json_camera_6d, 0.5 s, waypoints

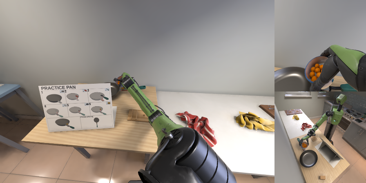R -139 -94 793, -48 29 83, 22 -87 44, 96, tips 15 -13 122, 21 103 125, 4 96 126, -13 94 121. Base. Head -46 40. Camera 587, 0 -77 -64
{"arm": {"position": [-0.139, -0.094, 0.793], "rotation": [-0.849, -0.394, -0.352, 0.224, -0.872, 0.435], "gripper": 0.096, "thumb": [0.015, -0.013, 0.122], "index": [0.021, 0.103, 0.125], "middle": [0.004, 0.096, 0.126], "ring": [-0.013, 0.094, 0.121]}, "base": [0.000, 0.000, 0.000], "head": [-0.795, 0.693]}

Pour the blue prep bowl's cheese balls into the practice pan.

{"arm": {"position": [-0.193, -0.108, 0.807], "rotation": [-0.918, 0.061, -0.393, -0.150, -0.968, 0.201], "gripper": 0.084, "thumb": [0.015, 0.007, 0.127], "index": [0.020, 0.092, 0.128], "middle": [0.004, 0.089, 0.125], "ring": [-0.012, 0.093, 0.122]}, "base": [0.000, 0.000, 0.000], "head": [-0.797, 0.694]}
